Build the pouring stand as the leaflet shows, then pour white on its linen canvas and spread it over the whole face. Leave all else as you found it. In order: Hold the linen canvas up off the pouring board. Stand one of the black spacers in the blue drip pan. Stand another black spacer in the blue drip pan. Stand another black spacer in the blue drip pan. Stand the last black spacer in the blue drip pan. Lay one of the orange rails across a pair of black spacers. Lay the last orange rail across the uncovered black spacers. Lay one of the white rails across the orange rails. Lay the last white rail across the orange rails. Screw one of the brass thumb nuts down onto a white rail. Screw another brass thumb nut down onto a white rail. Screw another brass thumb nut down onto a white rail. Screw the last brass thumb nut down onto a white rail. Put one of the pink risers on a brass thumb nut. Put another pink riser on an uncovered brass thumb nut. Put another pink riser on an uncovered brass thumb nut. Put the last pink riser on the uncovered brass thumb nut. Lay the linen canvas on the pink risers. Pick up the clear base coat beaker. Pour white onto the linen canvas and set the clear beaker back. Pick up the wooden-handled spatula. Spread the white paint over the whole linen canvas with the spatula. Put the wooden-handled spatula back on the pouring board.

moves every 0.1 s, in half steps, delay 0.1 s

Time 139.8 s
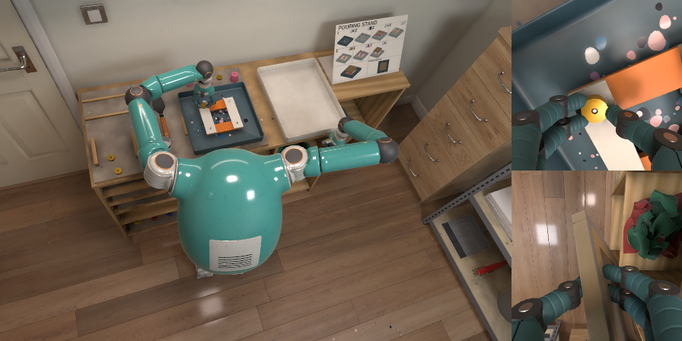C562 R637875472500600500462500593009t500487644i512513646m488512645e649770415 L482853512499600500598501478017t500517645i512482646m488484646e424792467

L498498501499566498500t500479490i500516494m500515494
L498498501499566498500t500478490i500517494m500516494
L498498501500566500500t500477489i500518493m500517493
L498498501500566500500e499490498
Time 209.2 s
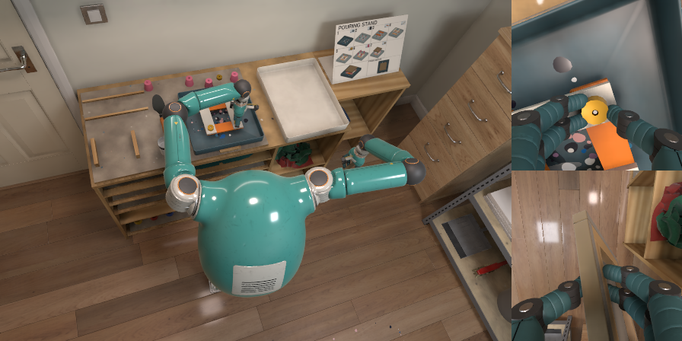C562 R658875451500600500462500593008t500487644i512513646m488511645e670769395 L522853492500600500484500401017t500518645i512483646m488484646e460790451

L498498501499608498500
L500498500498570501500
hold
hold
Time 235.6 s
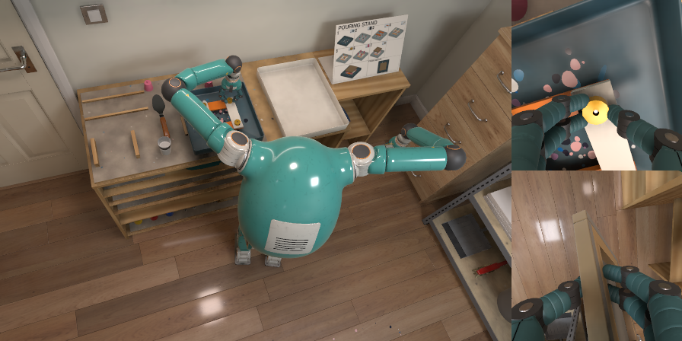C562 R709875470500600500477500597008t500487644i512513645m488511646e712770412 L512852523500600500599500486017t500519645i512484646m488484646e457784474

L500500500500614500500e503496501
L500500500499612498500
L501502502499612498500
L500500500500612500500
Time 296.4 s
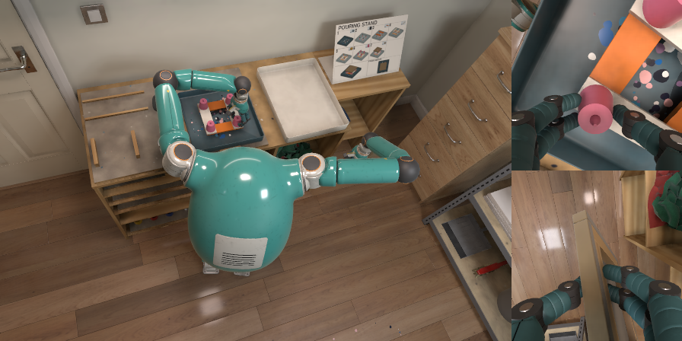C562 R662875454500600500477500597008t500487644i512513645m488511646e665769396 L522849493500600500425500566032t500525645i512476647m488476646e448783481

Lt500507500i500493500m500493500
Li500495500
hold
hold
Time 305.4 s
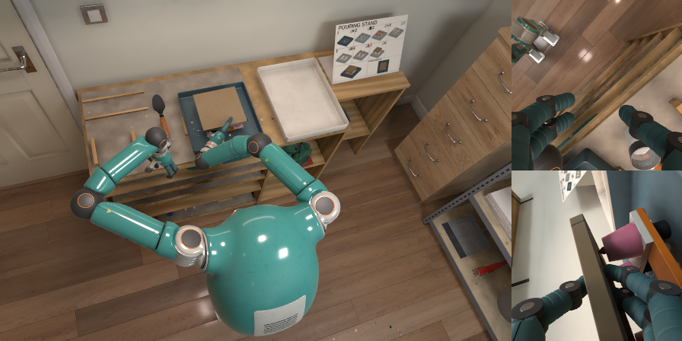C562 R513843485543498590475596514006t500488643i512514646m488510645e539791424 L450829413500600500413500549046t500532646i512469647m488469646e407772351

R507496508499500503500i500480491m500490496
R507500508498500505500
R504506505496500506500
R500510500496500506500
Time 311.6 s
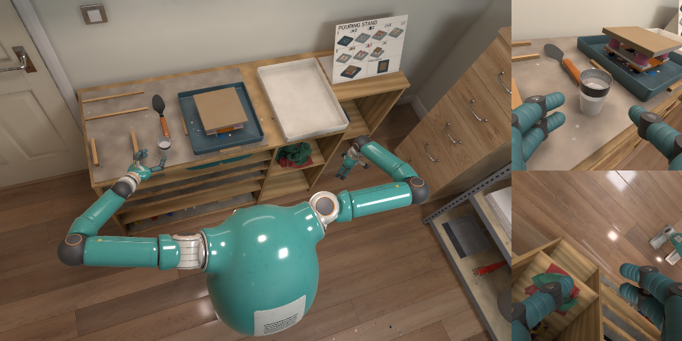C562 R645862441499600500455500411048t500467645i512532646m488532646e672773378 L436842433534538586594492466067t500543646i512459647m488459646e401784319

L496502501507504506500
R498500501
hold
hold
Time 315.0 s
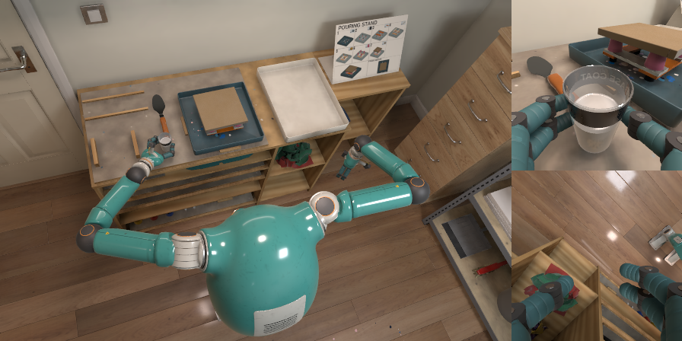C562 R646862441500600500455500411048t500467645i512532646m488532646e672773378 L446848456535534587593500463044t500530645i512469646m488470647e403809336

L551436560e522540554
L554438563e525526567
L555440567e526514576
L559446570503500503500e533510582
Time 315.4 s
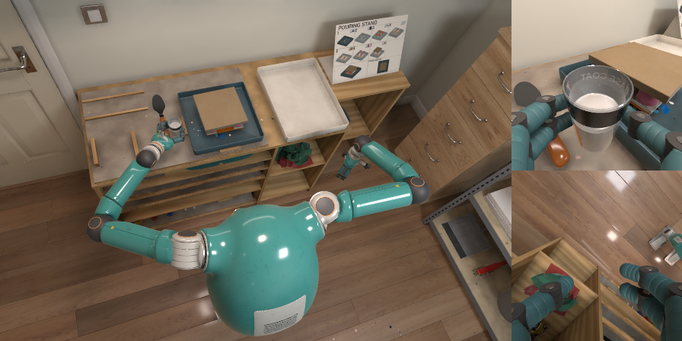C562 R646862441500600500455500411048t500467645i512532646m488532646e672772378 L457835469535535587593500462044t500530645i512469646m488470647e407815347

L561456571504502509500e538504584
L563462575508508522500
L565474576513514536500
L566480578518516542500
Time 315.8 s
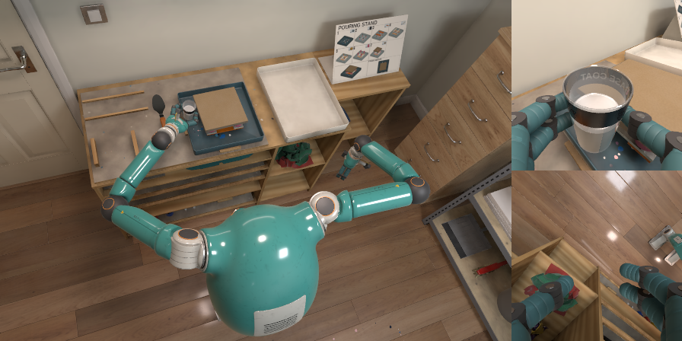C562 R646862441500600500455500411048t500467645i512532646m488532646e672772378 L470826485535535587590512459044t500530645i512469646m488470647e415816365

L566488578518516542500
L563492575517516539500
L555492565515514535500
L543494550511510528500
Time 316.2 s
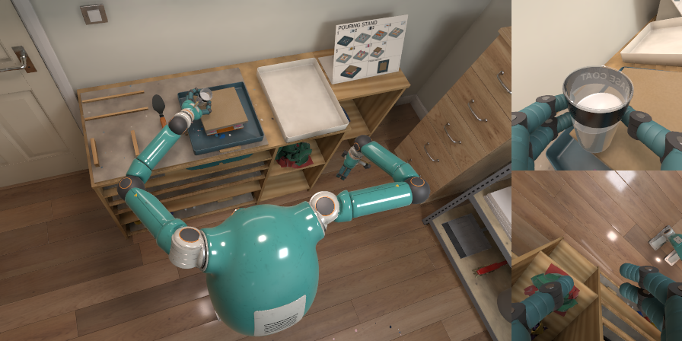C562 R646862441500600500455500411048t500467645i512532646m488532646e672772378 L484824501535534587577543452044t500530645i512469646m488470647e427811382

L528496534507506519500
L515498516504504509500
hold
hold
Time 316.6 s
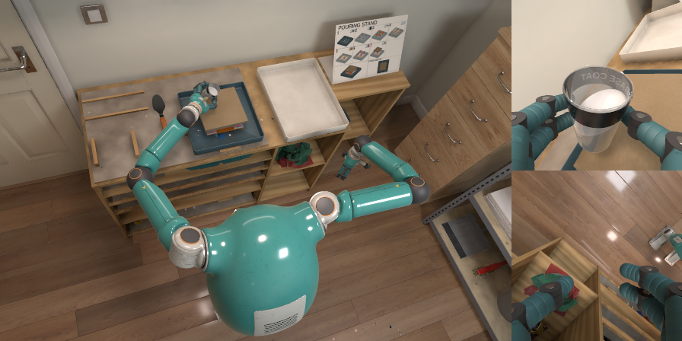C562 R646862441500600500455500411048t500467645i512532646m488532646e672772378 L489823507535534587569554451044t500531645i512469646m488470647e434807390

hold
L499502503505504513500
L500504506510510526500
L499504509515514533500
L499506509516516537500
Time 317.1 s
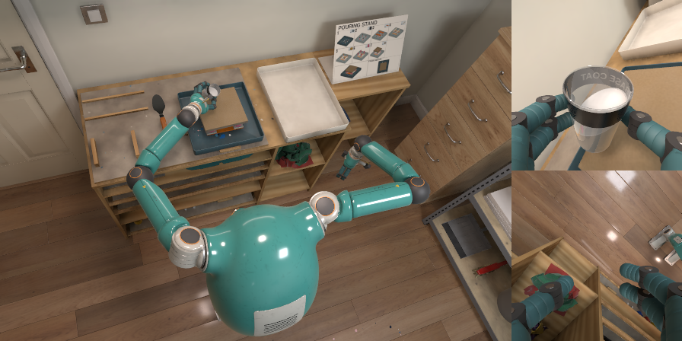C562 R646862441500600500455500411048t500467645i512532646m488532646e672772378 L489824508535534587561562451044t500531645i512469646m488470647e435806390

L500504506513514536500
L501502504511512530500
L501500502510510526500
L501502502509510524500
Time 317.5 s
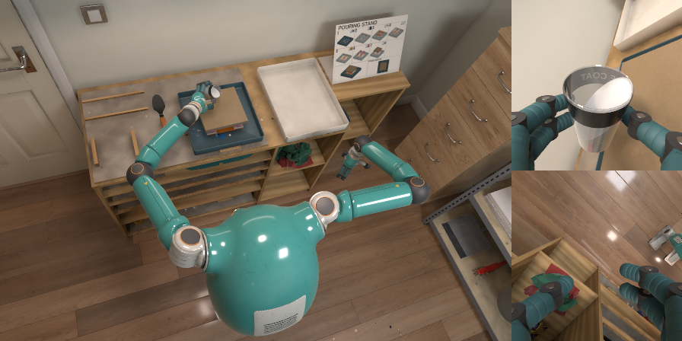C562 R646862441500600500455500411048t500467645i512532646m488532646e672772378 L489824509535534587539580453044t500531645i512470646m488470647e435801392

L503500501508508522500
L502500499508508522500
L502500499508508521500
L503498501510508520500
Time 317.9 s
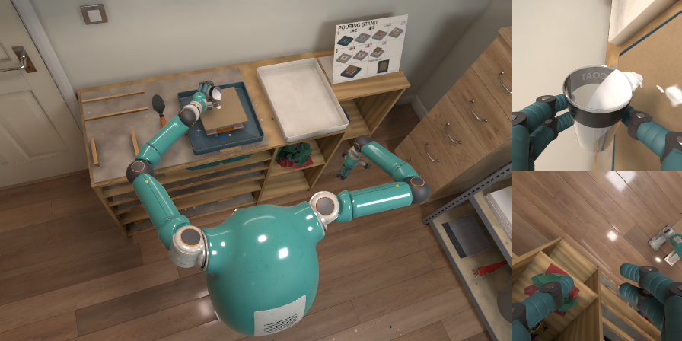C562 R646862441500600500455500411048t500467645i512532646m488532646e672772378 L490825510535535587521588457044t500531645i512470646m488470647e435799392

L503500501507508519500
L504500500507508519500
L502500499507508519500
L506502498508508521500
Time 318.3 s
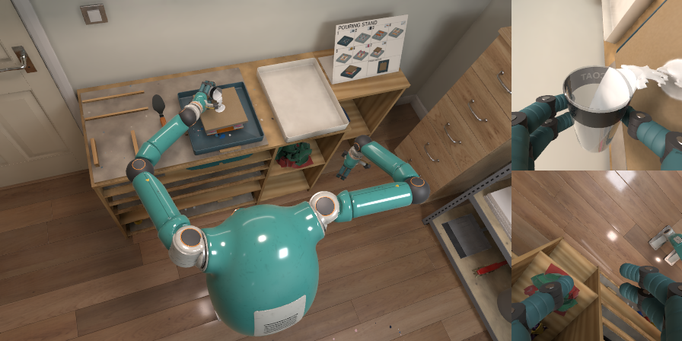C562 R646862441500600500455500411048t500467645i512532646m488532646e672772378 L490825510535534587505592462044t500531645i512470646m488470647e436796393

L504500499508508521500
L506502498507508519500
L504500499509508518500
L504500500509508518500
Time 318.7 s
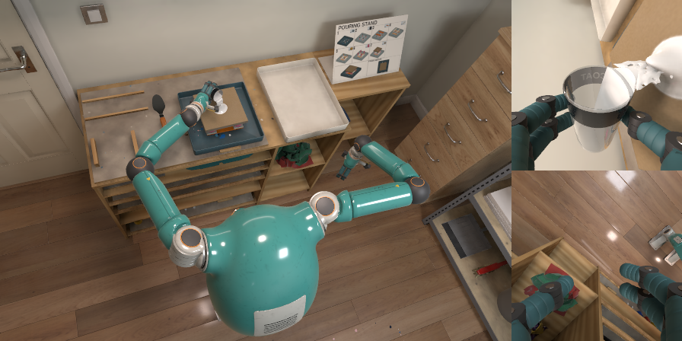C562 R646862441500600500455500411048t500467645i512532646m488532646e672772378 L491825509535535587489594467044t500531645i512470646m488470647e436794393

L504498500508508521500
L506496498508508522500
L507496497508508522500
L506496498508508522500
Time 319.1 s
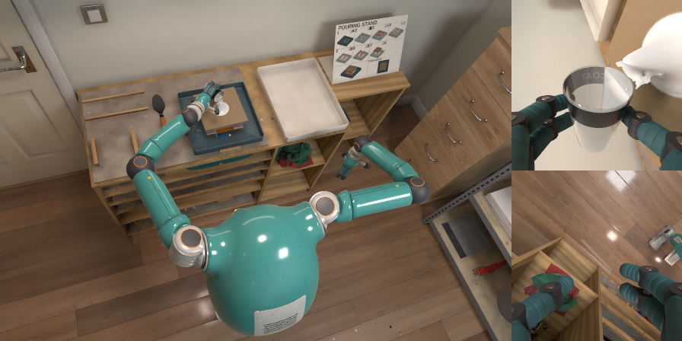C562 R646862441500600500455500411048t500467645i512532646m488532646e672772378 L492825509535534587473593474044t500531645i512470646m488470647e436793394

L507494497508510522500
L507496497508510522500
L507496497509510524500
L507494495510510526500
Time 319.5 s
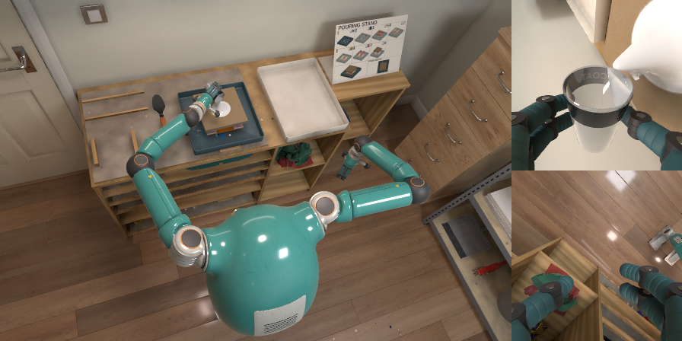C562 R646862441500600500455500411048t500467645i512532646m488532646e672772378 L493824509535534587457588483044t500531645i512470646m488470647e437790394

L507494495511510528500
L507496495510510526500
L507496495511510524500
L507498495510510522500
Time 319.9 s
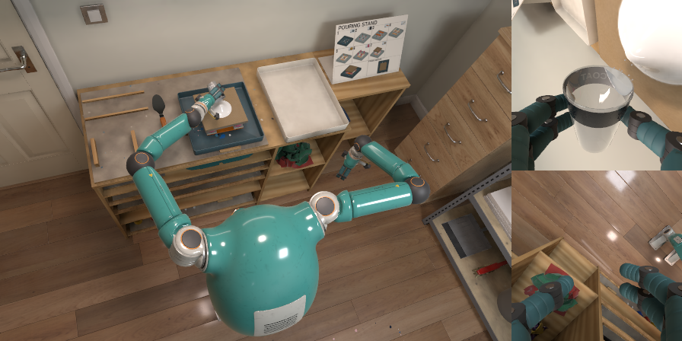C562 R646862441500600500455500411048t500467645i512532646m488532646e672772378 L495823508535535587439579493044t500531645i512470646m488470647e437787394

L504500499506506515500
hold
hold
hold
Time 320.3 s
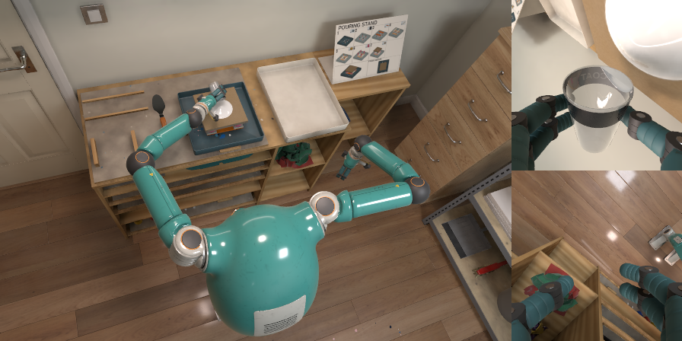C562 R646862441500600500455500411048t500467645i512532646m488532646e672772378 L496822507535534587430572500044t500531645i512470646m488470647e437786394

L494502502493492481500
L489504506486486463500
L486510508479480450500
L484510508477478445500
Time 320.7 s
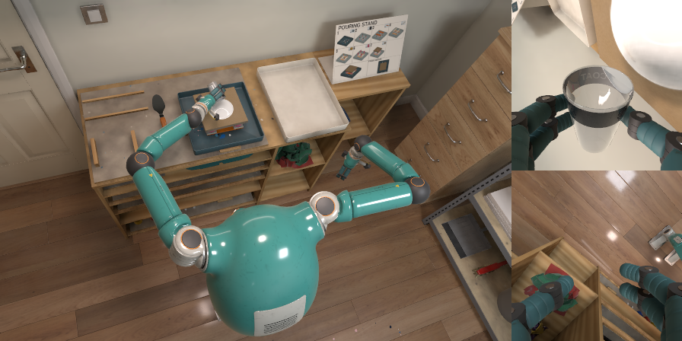C562 R646862441500600500455500411048t500467645i512532646m488532646e672772378 L495823508535534587441580492044t500531645i512470646m488470647e437788394

L485510506475476441500
L485508506477476438500
L486504503477476438500
L485500501477476438500
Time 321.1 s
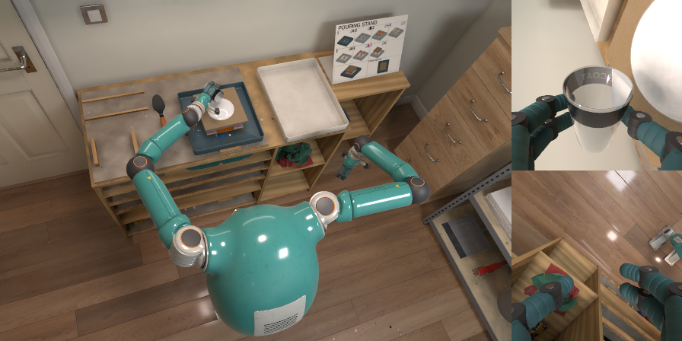C562 R646862441500600500455500411048t500467645i512532646m488532646e672772378 L492825509535534587482594470044t500531645i512470646m488470647e436794393

L489498500475476441500
L493498498475476441500
L497496497477476440500
L498496494477476440500
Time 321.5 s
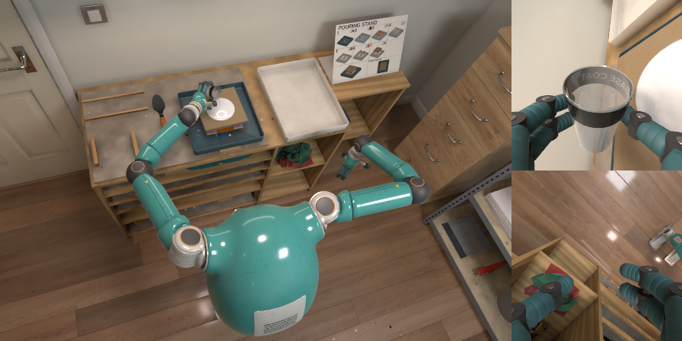C562 R646862441500600500455500411048t500467645i512532646m488532646e672772378 L489825509535534587530584455044t500531645i512470646m488470647e435800392

L493496488476476443500
L486496475478478446500
L462502450482482451500
L440506426483482455500
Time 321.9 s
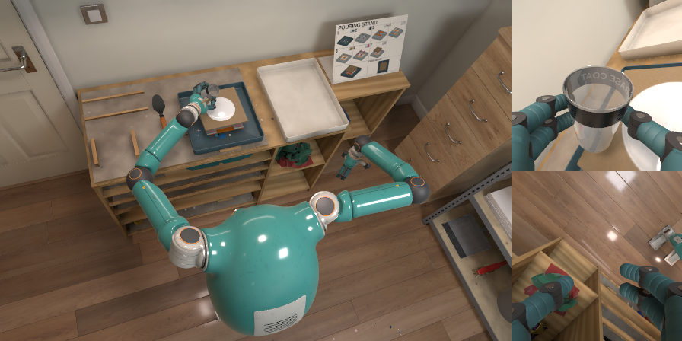C562 R646862441499600500455500411048t500467645i512532646m488532646e672772378 L488824506535535587569554451044t500531645i512470646m488470647e434808389

L424510413483482455500
L426512411482482453500
L426522411481484456500e438518404
L429528414484486459500e444510403
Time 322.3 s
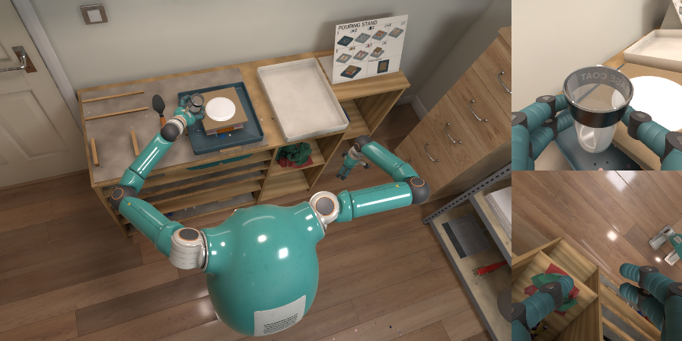C562 R646862441499600500455500411048t500467645i512532646m488532646e672772378 L473826489534534587588521457044t500531645i512470646m488470647e420816372

L433540419491490476500
L437550423496496491500
L441556428
L444562431
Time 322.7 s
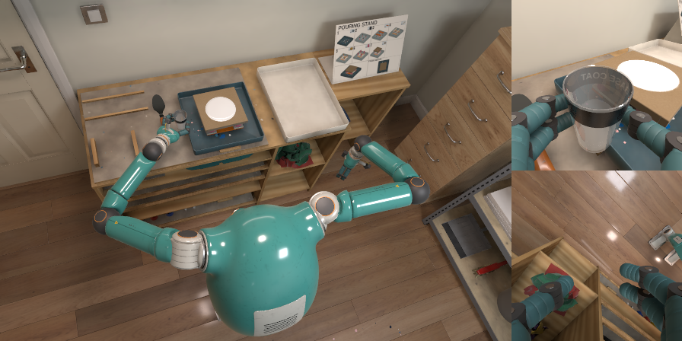C562 R646862441499600500455500411048t500467645i512532646m488532646e672773378 L458834471535534587593500463044t500531645i512470646m488470647e409817351

L445566433
L449564438
L464558456
L480552475
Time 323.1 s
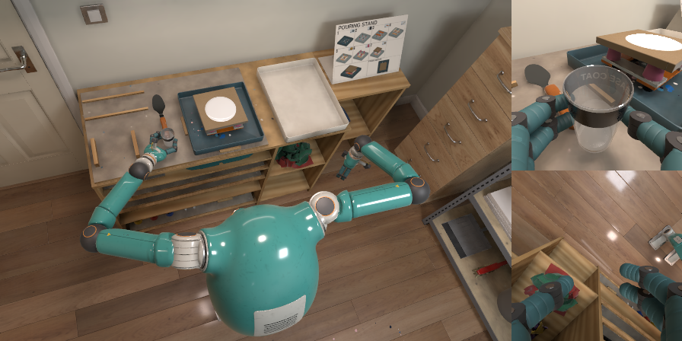C562 R646862441499600500455500411048t500467645i512532646m488532646e672773378 L447847457535534587593500463044t500531645i512470646m488470647e404813336

L490540491
L497528497
L502514499
hold
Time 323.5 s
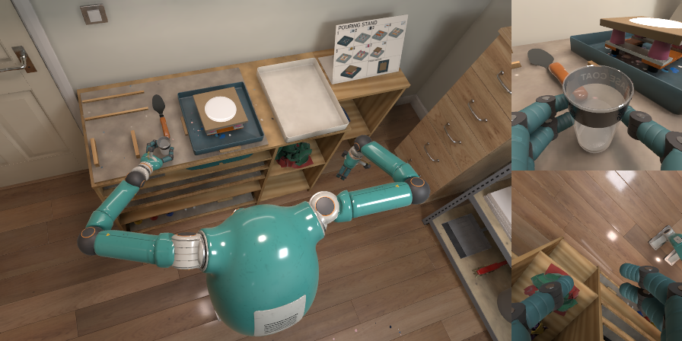C562 R646862441500600500455500411048t500467645i512532646m488532646e672773378 L444856454535534587593500463044t500531645i512470646m488470647e404812335

L500502500498500501500
hold
hold
Lt500491498i500507499m500507499
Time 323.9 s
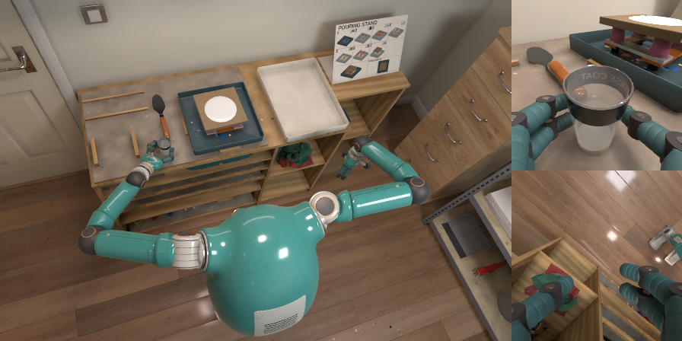C562 R646862441500600500455500411048t500467645i512532646m488532646e672773378 L444857454535534587593500463044t500530645i512470646m488470647e404812335

Lt500497500i500502500m500502500
Lt500501500i500499500m500499500
Lt500502500i500498500m500498500
Lt500503500i500497500m500497500
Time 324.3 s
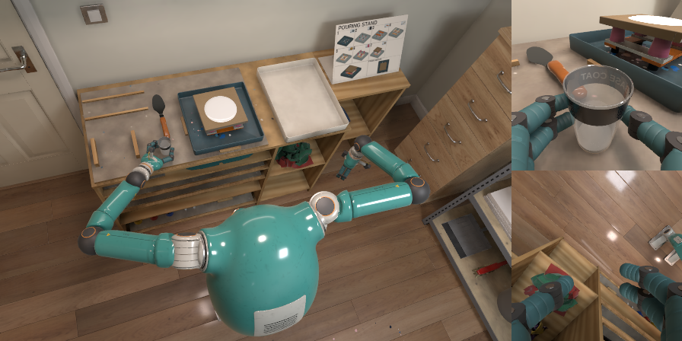C562 R646862441500600500455500411048t500467645i512532646m488532646e672773378 L444857454535534587593500463045t500531646i512469647m488469647e404812335

Lt500504500i500496500m500496500
Lt500508500i500493500m500493500
Li500495500
hold
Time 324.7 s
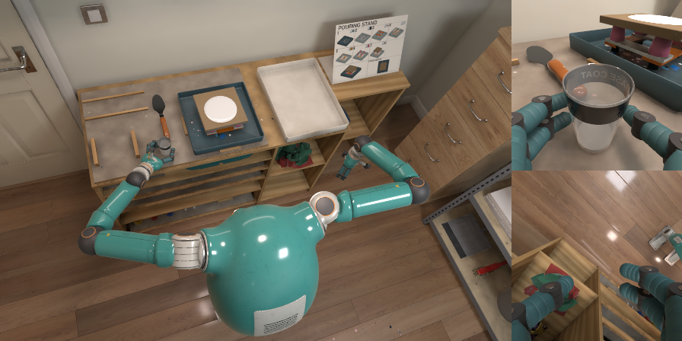C562 R646862441500600500455500411048t500467645i512532646m488532646e672773378 L444857454535535587593500463054t500536646i512464647m488465647e404813335

hold
L499498498i500499500
L494490483
L485480465499500498500
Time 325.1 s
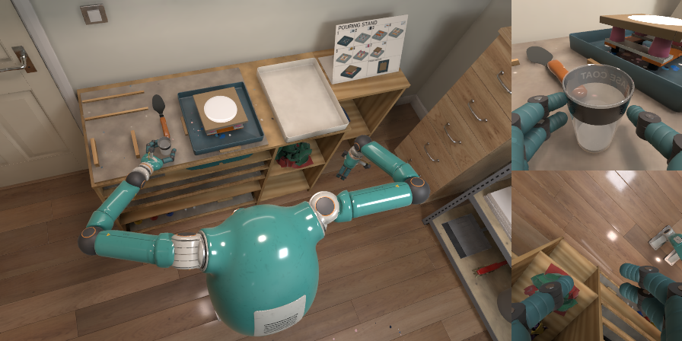C562 R646862441500600500455500411048t500467645i512532646m488532646e672773378 L444857454535534587593500463062t500541646i512461646m488461647e404812335

L481472456495496493500
L479464457488492485500
L480460465476484471500
L478454476466474455500
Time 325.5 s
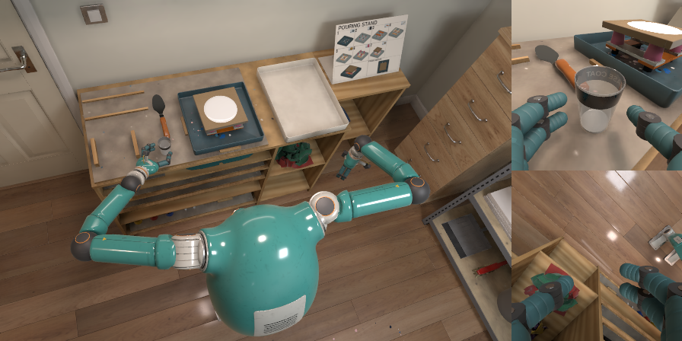C562 R646862441500600500455500411048t500467645i512532646m488532646e672773378 L440851445534536587594493466063t500541646i512461646m488461647e401803327

L482460486455464444500
L483462494451458439500
L482468498451452437500
L483474500451450439500
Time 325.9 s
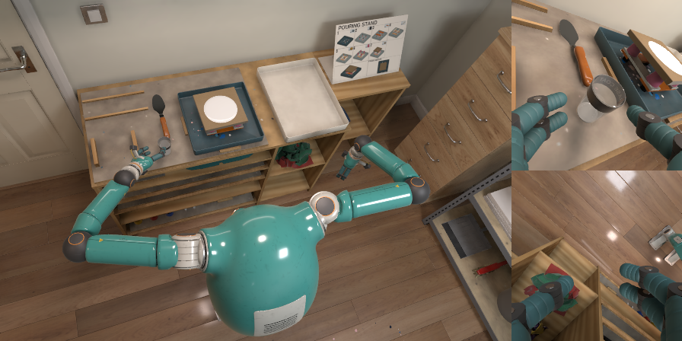C562 R646862441500600500455500411048t500467645i512532646m488532646e672773378 L436843442530549582588452497063t500541646i512461646m488461647e401793324

L481478501452446441500
L483480500453442443500
L482484498456438446500
L481486496457434448500
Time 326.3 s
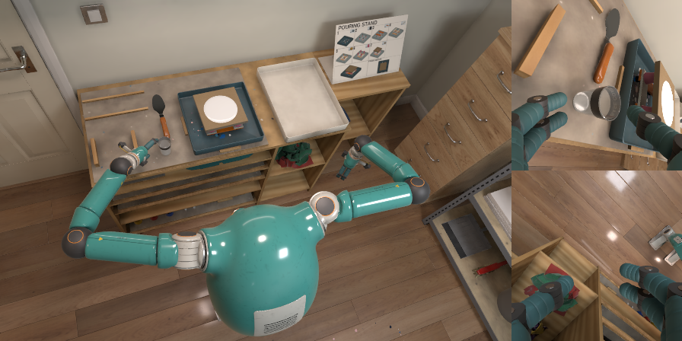C562 R646862441500600500455500411048t500467645i512532646m488532646e672773378 L432838441525565572551428548063t500541646i512461646m488461647e401789327

L480488493458432452500
L480490493459430454500
L479492491460426457500
L479494489461424459500
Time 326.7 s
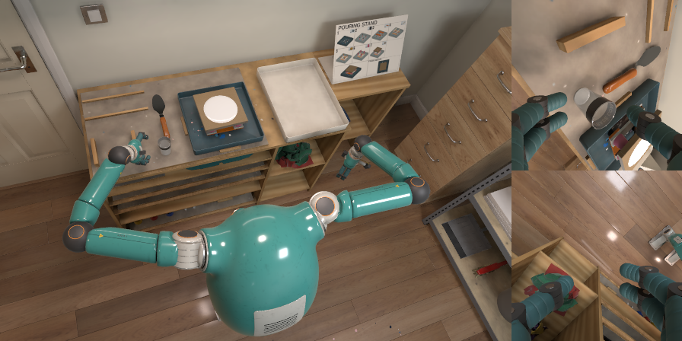C562 R646862441500600500455500411048t500467645i512532646m488532646e672773378 L428835440518578560493440580063t500541646i512461646m488461647e401788331

L479496489465422464500
L479498489466420468500
L478498487467418470500
L479500484469416473500
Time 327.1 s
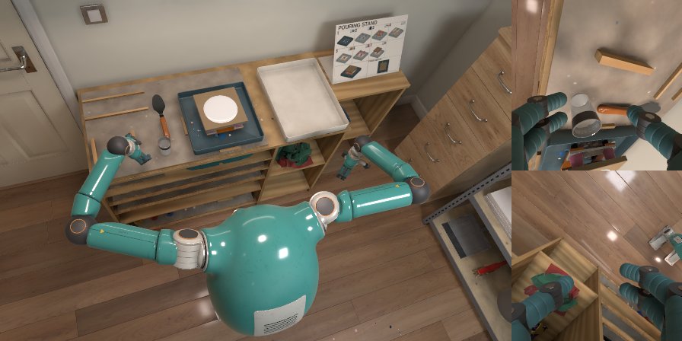C562 R646862441500600500455500411048t500467645i512532646m488532646e672773378 L423835437510588546435471570063t500541646i512461646m488461647e402788337

L478504483470414477500e505492524
L477506483473412480500
L479506484475412484500
L481508484476416488500
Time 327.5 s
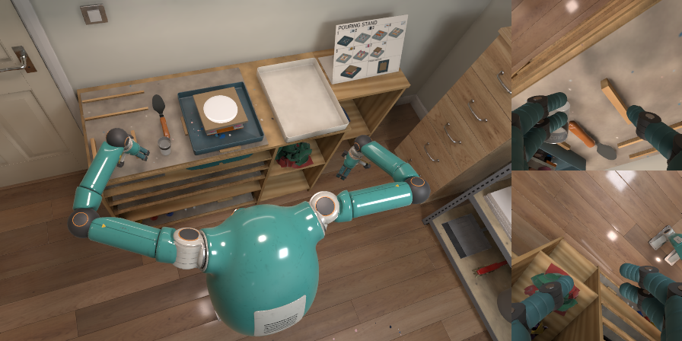C562 R646862441500600500455500411048t500467645i512532646m488532646e672772378 L418835433503595530402497520063t500541646i512461646m488461647e403787342

L481506484480424493500
L484506485483434496500
L488506490489450498500
L491506493491462499500
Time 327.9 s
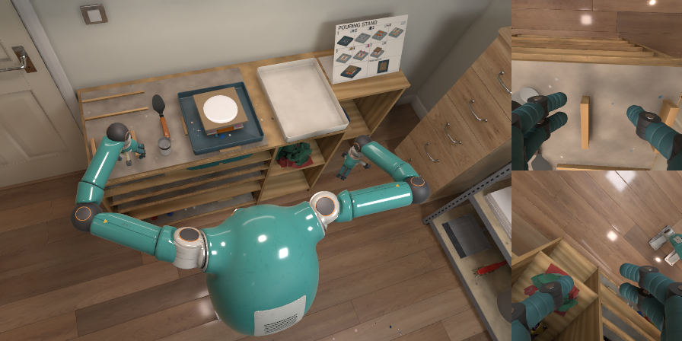C562 R646862441500600500455500411048t500467645i512532646m488532646e672772378 L414837429497599515406503465063t500541646i512461646m488461647e404787347

L494502496496480500500
hold
hold
L500500500500500500500
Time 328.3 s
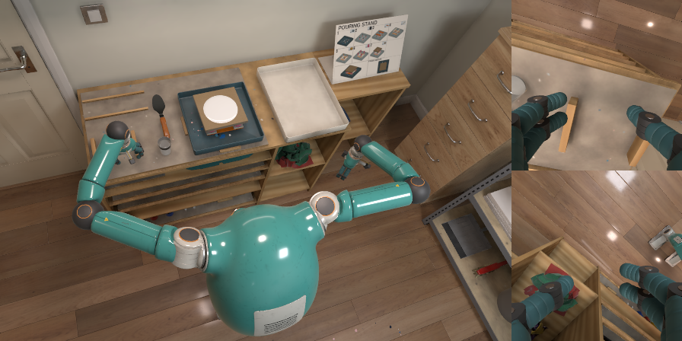C562 R646862441500600500455500411048t500467645i512532646m488532646e672772378 L412838428495599511414502449063t500541646i512461646m488461647e404788348

B501500499
B509497492
B522493481
B537488468
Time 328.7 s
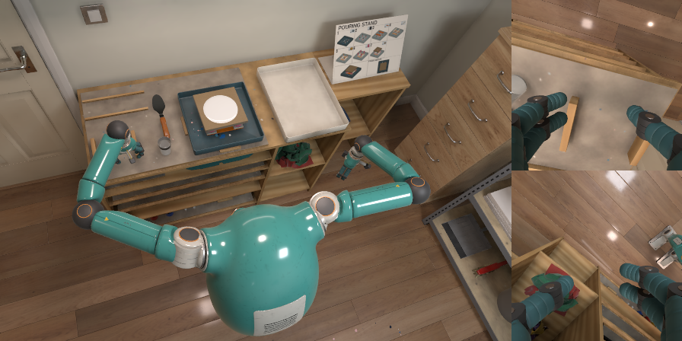C562 R647861441500600500454500411048t500467645i512532646m488532646e672772378 L413837429496599511414502449063t500541646i512461646m488461647e404788351

B548484458
B552482454
B551483455
B544485461
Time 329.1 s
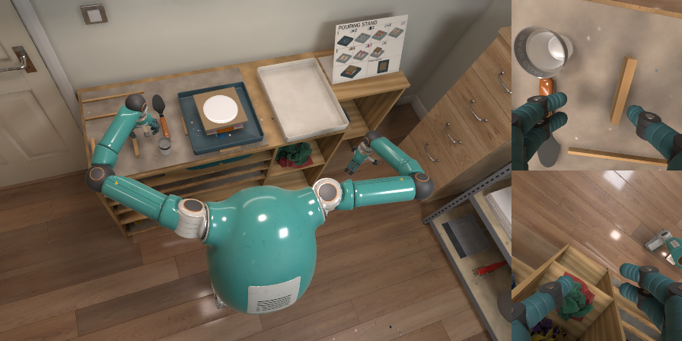C562 R659862449500600500445500417048t500467645i512532646m488532646e677772383 L426838464497599511409502460063t500541646i512461646m488461647e408788386

B532489471
B517494485
hold
hold
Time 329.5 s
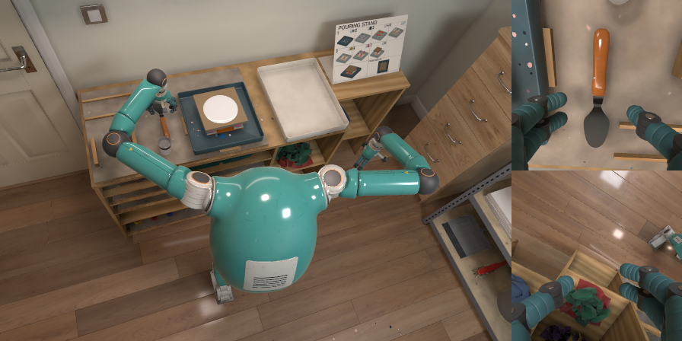C562 R670862454499600500437499422048t500467645i512532646m488532646e682772386 L439838490498599511405501468063t500541646i512461646m488461647e414788413

hold
hold
hold
hold
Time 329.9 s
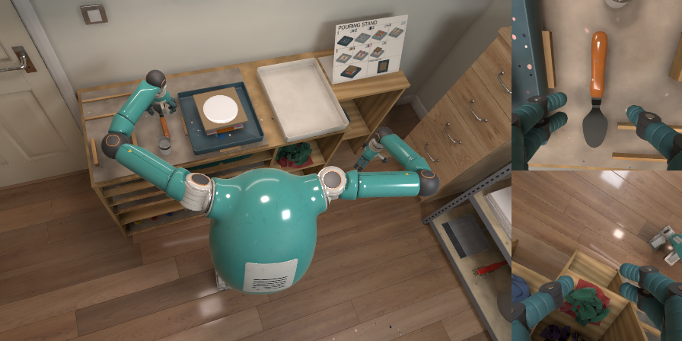C562 R670862453500600500437500422048t500467645i512532646m488532646e682772386 L438838488498599511405502468063t500541646i512461646m488461647e414788412

hold
L499520498t500495500i500505500m500505500
L499544498t500488500i500512500m500512500
L499566498t500496500i500503500m500503500
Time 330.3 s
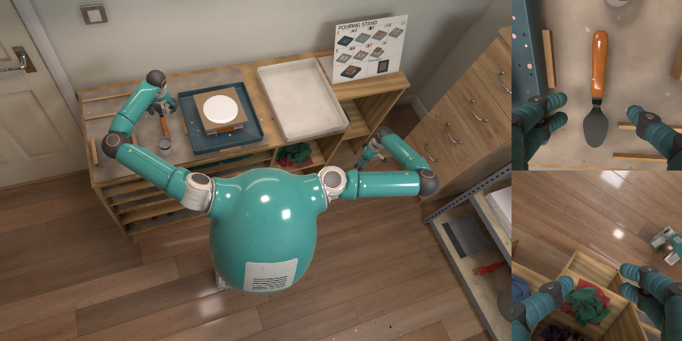C562 R670862453500600500437500422048t500467645i512532646m488532646e682772386 L439839488498599511405502468061t500540646i512462646m488461647e414788412

L499574498t500498500i500502500m500502500
L500574500t500499500i500501500m500501500
L499564503t500493499i500505499m500506499
L500548504t500497500i500503500m500504500
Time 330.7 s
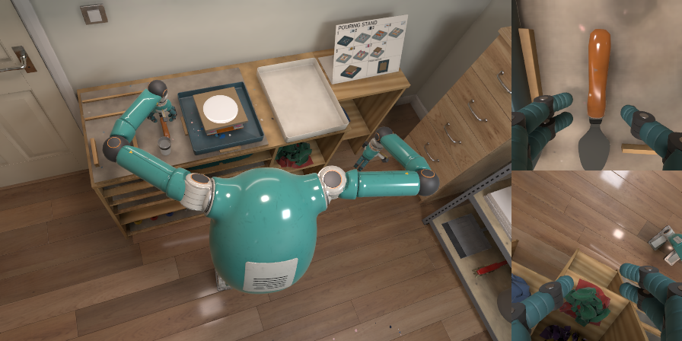C562 R670862453500600500437500422048t500467645i512532646m488532646e682772386 L438854488498599511405502468050t500534646i512467647m488467647e414794412

L499532503t500497500i500502500
L501516502t500494499i500505500m500505499
Lt500498500i500501500m500502500
Lt500495499i500504499m500505499
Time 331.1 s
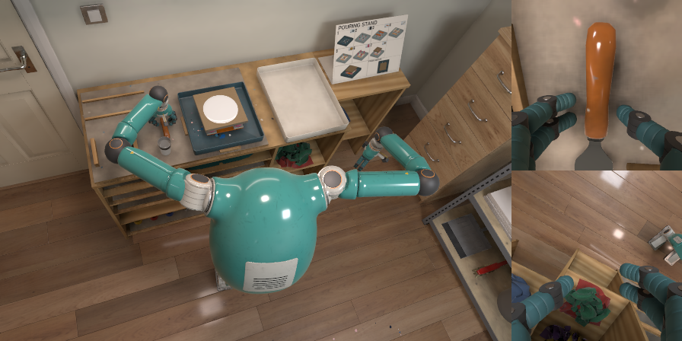C562 R670862453500600500437500422048t500467645i512532646m488532646e682772386 L438861489498599511405502468040t500529645i512471646m488472647e414797412

Lt500502500i500500501m500499500
hold
Lt500503501i500499501
Lt500496501i500505500m500504501
